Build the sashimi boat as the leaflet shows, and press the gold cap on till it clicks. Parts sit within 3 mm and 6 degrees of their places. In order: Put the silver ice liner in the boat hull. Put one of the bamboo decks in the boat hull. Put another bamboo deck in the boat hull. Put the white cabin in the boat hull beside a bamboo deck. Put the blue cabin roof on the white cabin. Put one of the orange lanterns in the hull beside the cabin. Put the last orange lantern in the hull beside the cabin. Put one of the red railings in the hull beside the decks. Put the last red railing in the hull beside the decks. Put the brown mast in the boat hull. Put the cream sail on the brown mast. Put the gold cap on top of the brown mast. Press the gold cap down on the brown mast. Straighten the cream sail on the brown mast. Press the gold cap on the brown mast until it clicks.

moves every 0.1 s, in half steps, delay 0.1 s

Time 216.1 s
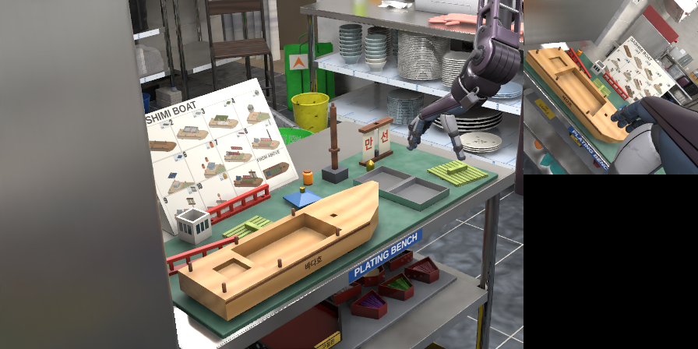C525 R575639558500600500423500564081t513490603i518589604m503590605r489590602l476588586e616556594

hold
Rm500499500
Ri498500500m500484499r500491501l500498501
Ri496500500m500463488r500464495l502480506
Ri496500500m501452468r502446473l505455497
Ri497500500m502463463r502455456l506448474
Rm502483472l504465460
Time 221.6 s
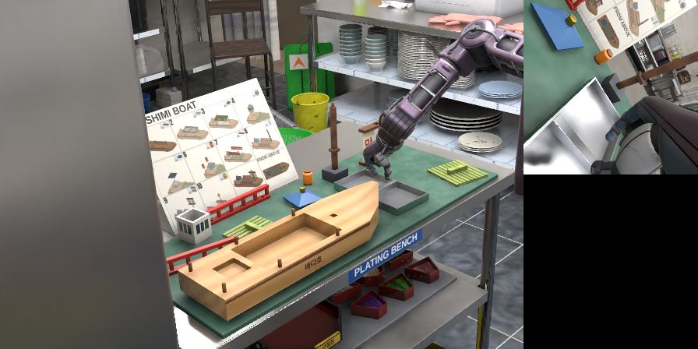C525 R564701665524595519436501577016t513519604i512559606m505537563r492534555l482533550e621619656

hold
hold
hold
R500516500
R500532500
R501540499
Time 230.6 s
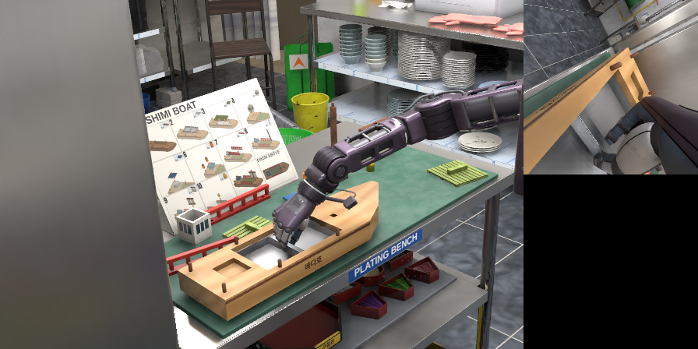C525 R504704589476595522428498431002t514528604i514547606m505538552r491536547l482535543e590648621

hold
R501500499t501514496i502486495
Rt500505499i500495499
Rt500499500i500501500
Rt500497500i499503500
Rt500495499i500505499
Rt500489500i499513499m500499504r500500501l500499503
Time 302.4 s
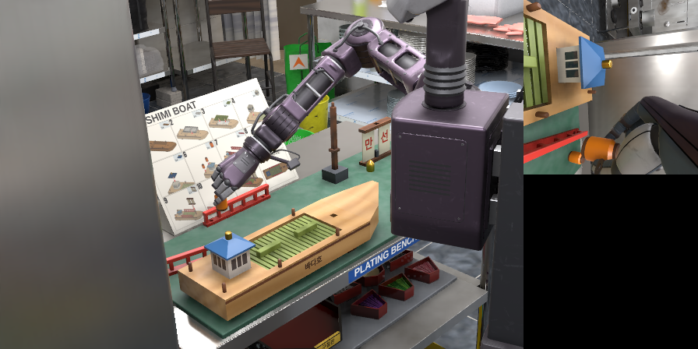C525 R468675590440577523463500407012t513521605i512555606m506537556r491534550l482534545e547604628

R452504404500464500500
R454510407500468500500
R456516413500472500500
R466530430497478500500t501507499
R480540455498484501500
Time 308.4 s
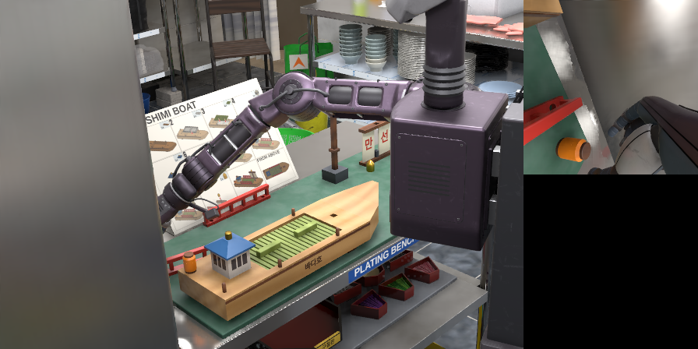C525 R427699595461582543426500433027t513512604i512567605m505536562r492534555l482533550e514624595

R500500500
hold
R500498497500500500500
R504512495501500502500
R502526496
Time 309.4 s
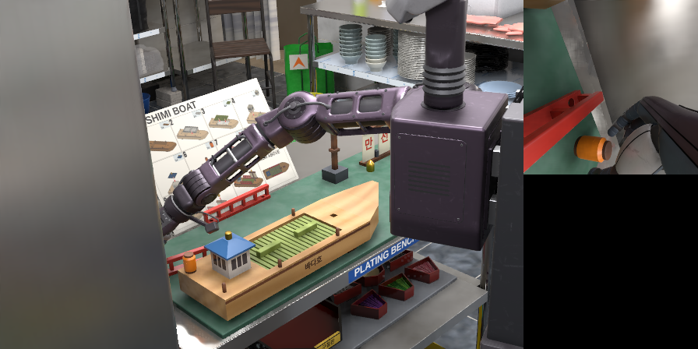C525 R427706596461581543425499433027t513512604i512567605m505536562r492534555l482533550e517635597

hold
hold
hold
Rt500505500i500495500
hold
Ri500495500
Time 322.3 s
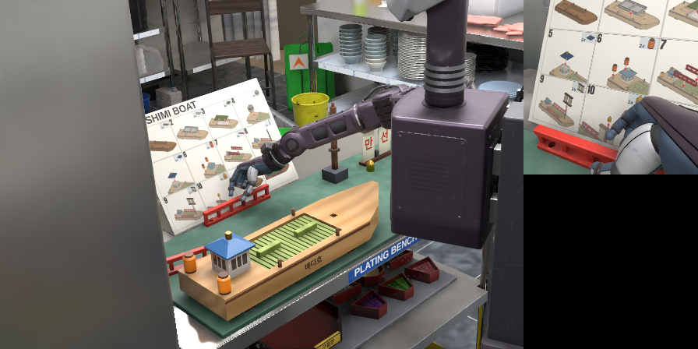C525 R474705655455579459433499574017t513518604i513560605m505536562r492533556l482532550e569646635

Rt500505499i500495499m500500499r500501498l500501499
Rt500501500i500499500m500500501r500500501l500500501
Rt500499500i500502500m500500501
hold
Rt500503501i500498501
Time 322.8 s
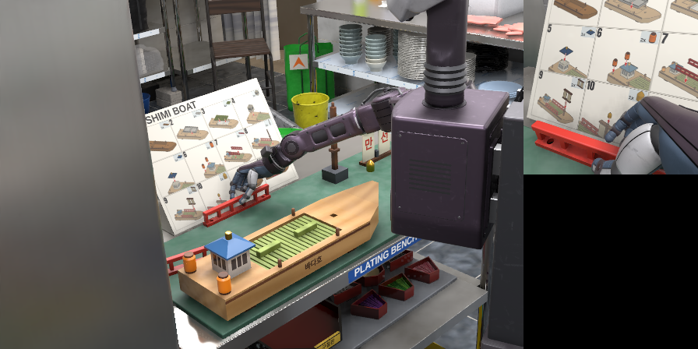C525 R474706655455579460433499574013t513521604i513558605m505536562r492534555l482533550e568647635

Rt500503501i500497501
Rt500504500
Rt500505500i500494500
Rt500505500i500493500
Ri500493500
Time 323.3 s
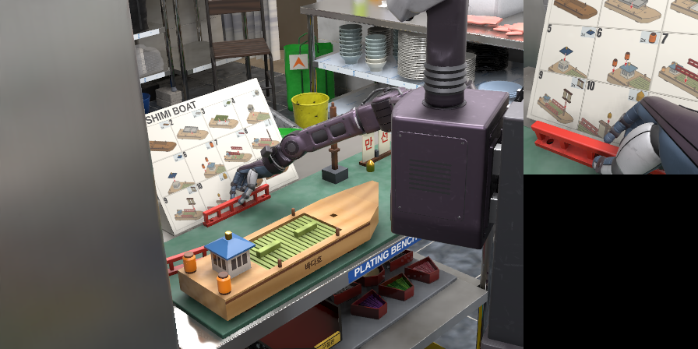C525 R474706655455579460433499574006t513526605i513552606m505537562r492534556l482533550e568647635

Rt500505500i501493500
Rt499505500i500496500
Rt500505499i501494498
Rt500507497i501491496m500500498r500500498l500500498
Rt501507497m500500497
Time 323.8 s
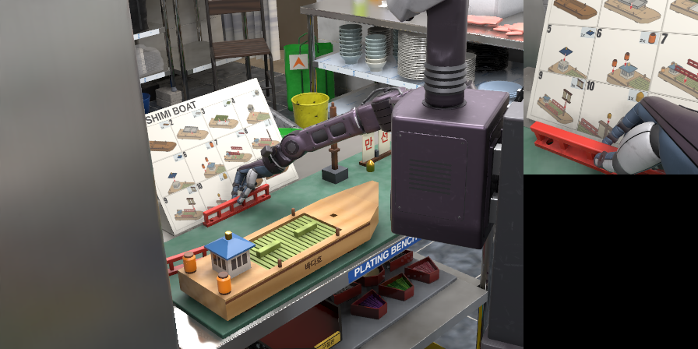C525 R474706655454579460433499574002t513528605i513549606m505537562r492534556l482533550e568647635

Rt501510497i502489497r500500497l501500498
Rm500500497l501500498
Rr500500498
hold
R500494497m500500497r500500498l500500498
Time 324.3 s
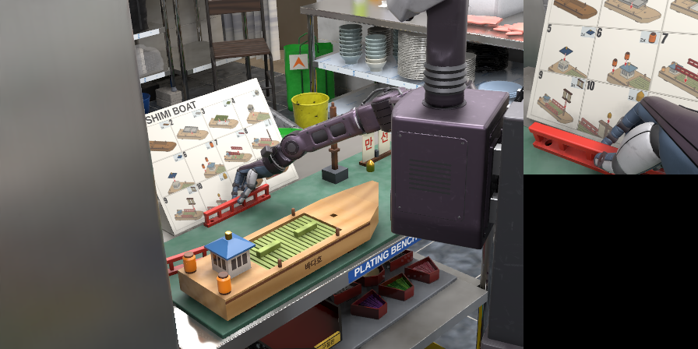C525 R474706655455579460433499574002t513528605i514548606m505537558r492533552l483533547e568647635

R502476496
R504454492
R512440469
R521438440499500498500i501490497r499501499l500501499
R531446410
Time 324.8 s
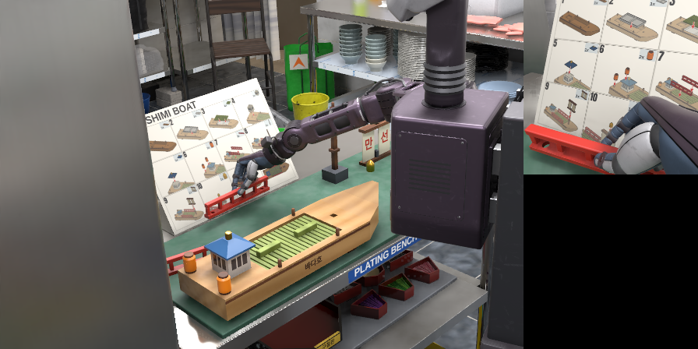C525 R476697650455580460433499574002t513528605i514548606m505537555r492533550l482533545e574640638

R536454394
R539460387499500498500
R540462389
R540462389496500498500t502510498r500501499l500501500
R540464389
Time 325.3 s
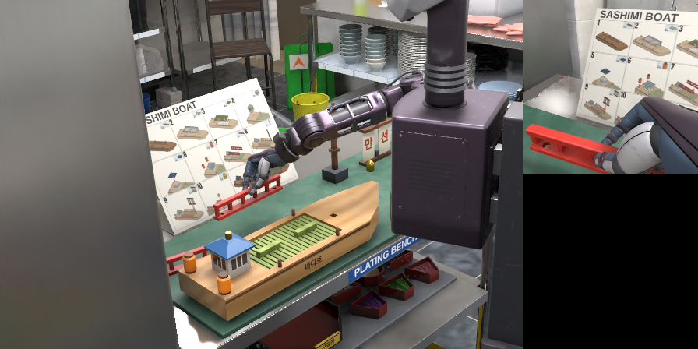C525 R484688628455580460433500575002t513528605i514548607m505537555r491534550l482534544e584639639

R536466394e510496500
R532470402499502498500
R525482422
R519498441
R511516467
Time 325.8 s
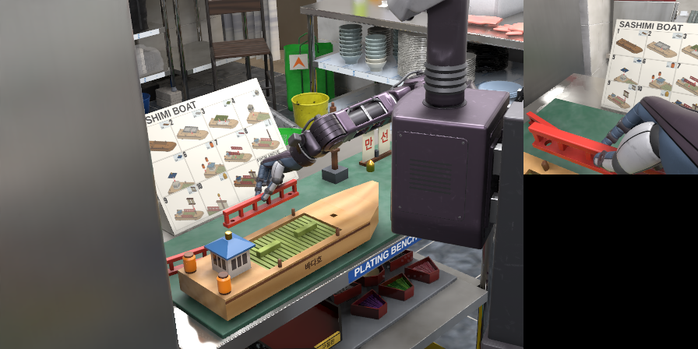C525 R492681604455580459435502576002t513528605i514548607m505537555r491535549l482535544e586640639

R504526485
R499520496
hold
hold
R500500497
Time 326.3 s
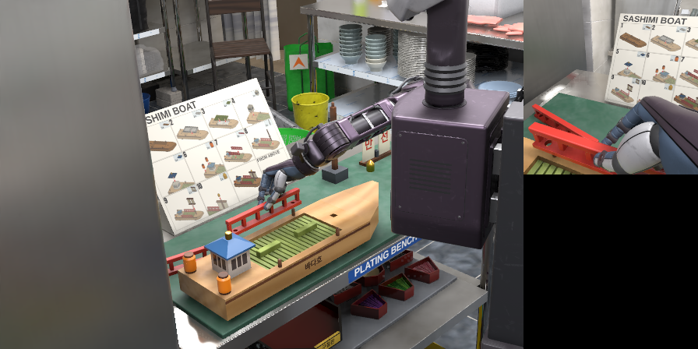C525 R493685603455580459434502575002t513528605i514548607m505537555r491535549l482535544e585642638

hold
R502502499
R500502500501500502500
R501502502
R500502500
R502506499
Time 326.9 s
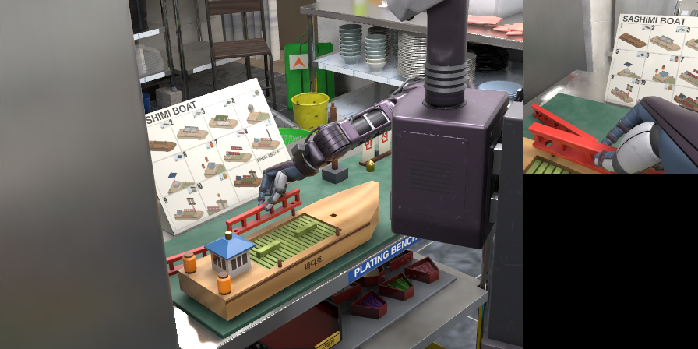C525 R493685603455579459434501575002t513528605i514548607m505537555r491535549l482535544e586643638

R500508497
R500510497
R498510497
R499514498
R499520498
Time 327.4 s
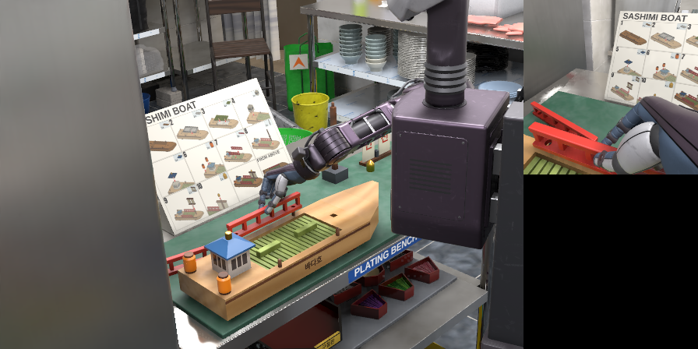C525 R493687603455579459434501575002t513528605i514548607m505537555r491535549l482535544e586644638

R502522499
R500516497
R500510497
hold
hold
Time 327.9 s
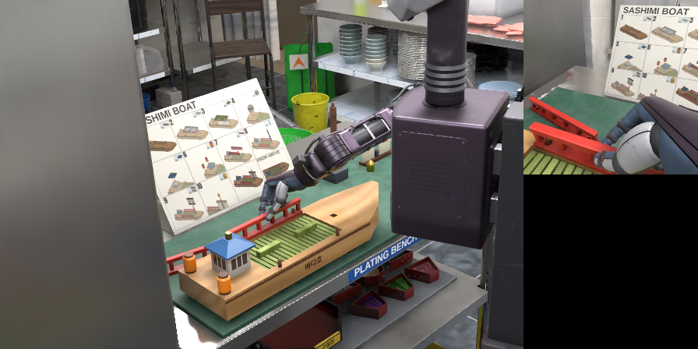C525 R493691603455579459434501575002t513528605i514548607m505537555r491535549l482535544e586646637

hold
Rt501505499i501495499
Rt499500500i500499500
Rt500498500i500502500
Rt500496500i499504500
Rt500491499i499510498m500500502r500500502l500500501
Rt499489499i499512498l500500502
Rt499494499i499508499l500498505
Ri500503500m500500502r500500502l500498505
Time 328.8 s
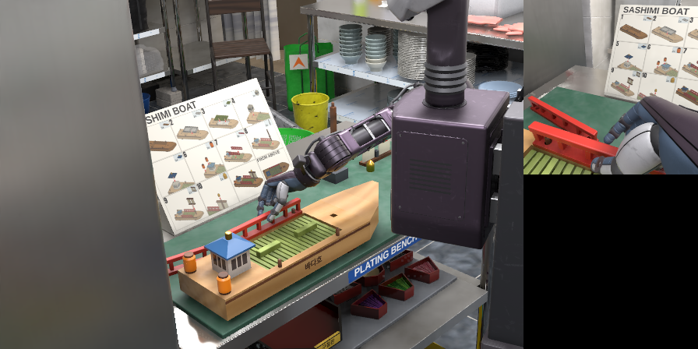C525 R493691603455579459434501575016t513519605i513559605m505537557r491535551l482535546e586646637

Rt500501500i500499500m500500505l500499504
Rt500501500m500500502r500500502l501500504
Rt500501500m500500502
Rm500500502r500500502
R499490498m500500502l500500502
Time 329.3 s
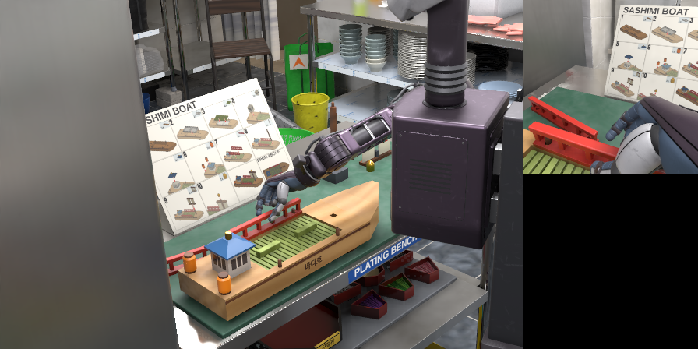C525 R493691603455580459434501575017t513519605i513560605m505536560r492535554l483533552e586646637

R499474498m500500502
R487460502501502502500r500499501l500499500
R464460509l500500499e471484504
R437478509500506500500e444496499
R417504502500510500500l500500498e422516488
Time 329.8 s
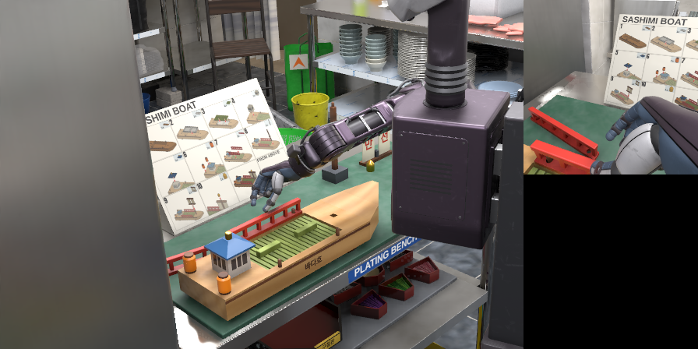C525 R487685605454579460436501576016t513519605i513560605m505536562r492534555l482533552e581643638

R409520485500514500500
R410522465503516500500
R413518452503516500500
R415518448501516502500
R423520460501514502500e418526453
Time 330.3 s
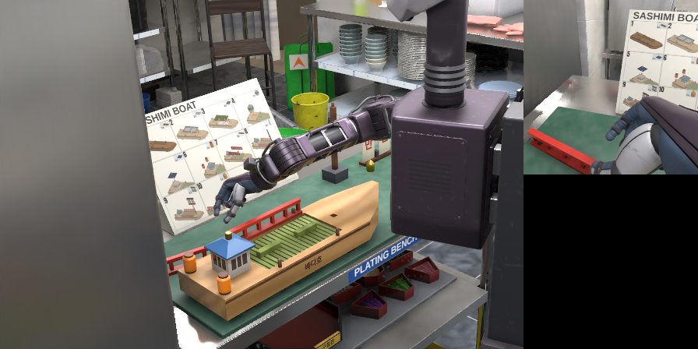C525 R465689598450580467445500584016t513519605i513560605m505536562r492534555l482532550e557652629

R434524471501512502500e434518457
R451526484501508502500
R470532490
R486528495500502500500
hold
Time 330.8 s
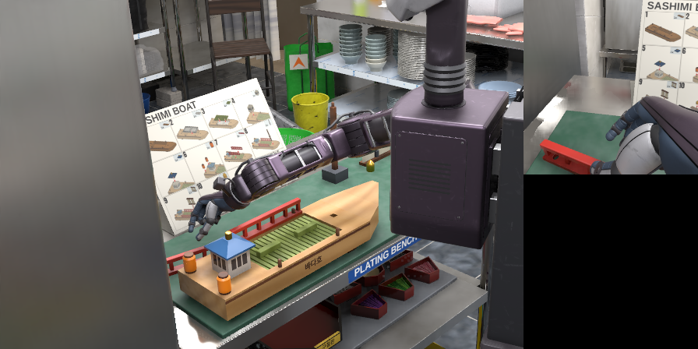C525 R454696594447579470450500587016t513519605i513560605m505536562r492534555l482532550e547656622

hold
hold
R500516497
R500532497
R500540497
R499534498
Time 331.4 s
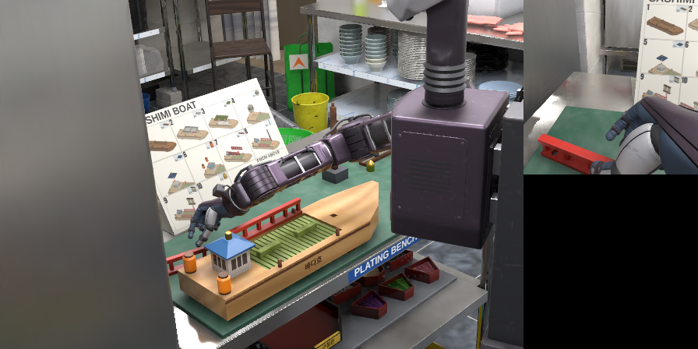C525 R454701594447580470450500587016t513519605i513560605m505536562r492534555l482532550e547659620

R500528500
R502522499
hold
R502512499
R500510497502502503500
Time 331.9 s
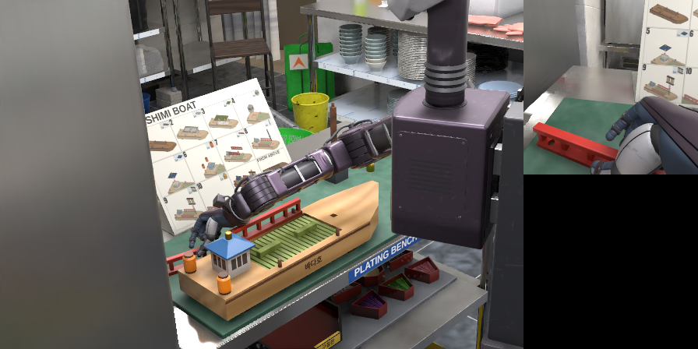C525 R454705594449580470450501587016t513519605i513560605m505536562r492534555l482532550e547661619

hold
hold
hold
Rt500505500i500495500
hold
Rt500505500i500495500
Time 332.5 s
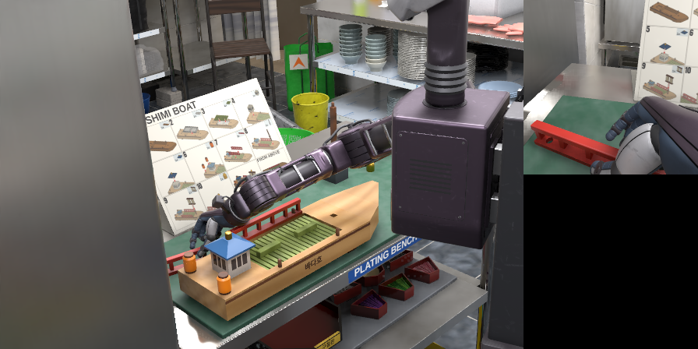C525 R454705594450581470451501587015t513520605i513559605m505536562r492534555l482532550e547661619

Rt500505500i500495500
Rt500504500i501495500
Rt500505500i501495500
Rt500505500i501495500
Rt500505500i500495500
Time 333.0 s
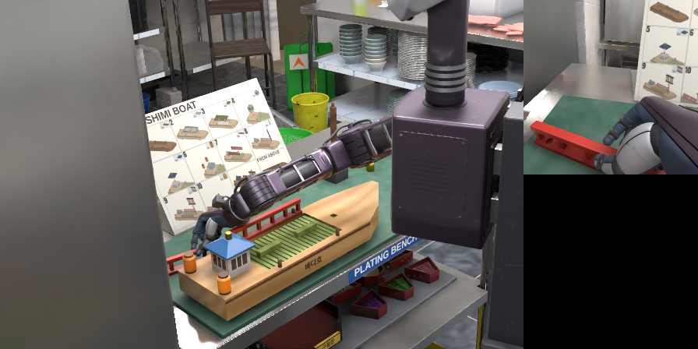C525 R454705594450581470451501587003t513528605i514551606m505536562r492534555l482532550e547661619

Rt500503499i500497499
Rt501507497i501493497m500500498r500500498l500501498
Rt500507497m500500497l501500498
Rt500509498i501491498r500500497
Ri501492498m500500497l501500498
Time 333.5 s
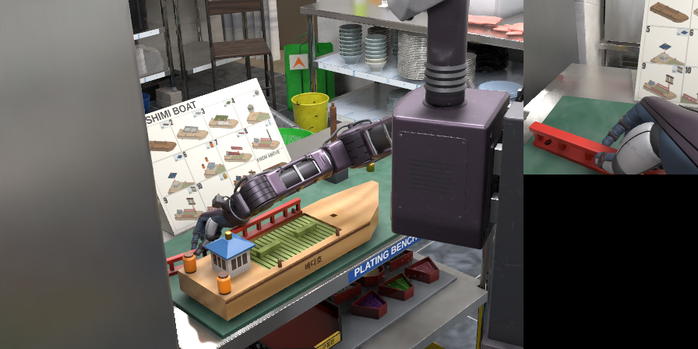C525 R454705594450581470451501587002t513529604i514549605m505537560r492534553l482533549e547661619

Rt501508498m500500497r500500498
Rr500500498l500500498
R499504498
R499488498m500500498r500501498l500500498e502494506
R499464498e501484512
